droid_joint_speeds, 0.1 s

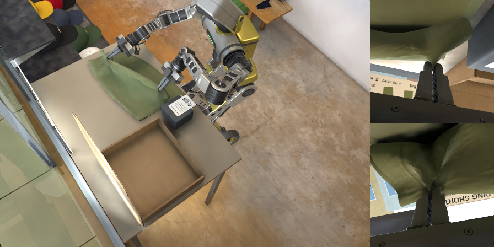R joints 44 32 -38 107 -164 54 -144, 617 -128 94, 93 27 -26, -28 96 0, 3. L joints 124 37 -109 134 68 -89 112, 426 149 110, 68 19 -71, -28 96 -1, 3. Torso joints 292. Base. Camera 678 1009 1403, -20 -43 -88, -94 34 5

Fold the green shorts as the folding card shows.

[-0.02, 0.05, -0.01, 0.11, 0.05, 0.13, 0.01, 1.00, -0.06, -0.04, -0.03, 0.13, -0.07, -0.05, 0.17, 0.99, 0.000, 0.000, 0.000, 0.00]
